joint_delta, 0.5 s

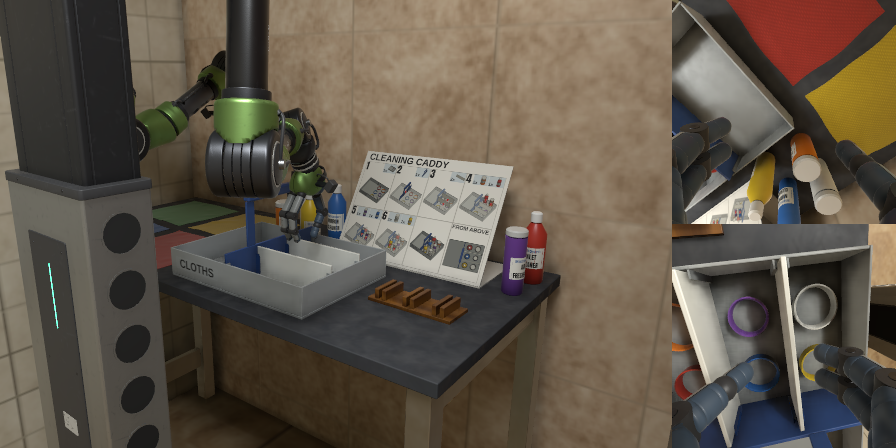R joints -33 -20 119 -18 -72 -145, 335 -86 138, -13 0 -99, -99 2 13, 50, tips 0 -34 145, 12 33 146, -12 33 146. L joints -2 -4 125 -28 -91 -142, 452 263 262, 0 0 -100, 70 71 0, 88, tips 0 53 146, 12 -52 147, -12 -52 147. Torso joints 816. Base. Camera -562 -895 489, 75 60 -26, 63 -78 0

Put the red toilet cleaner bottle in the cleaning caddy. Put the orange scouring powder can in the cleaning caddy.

R706555515533484397501t500500500i500501500m500500500 L481542425491522530501t500501500i500500500m500500500 B500500500
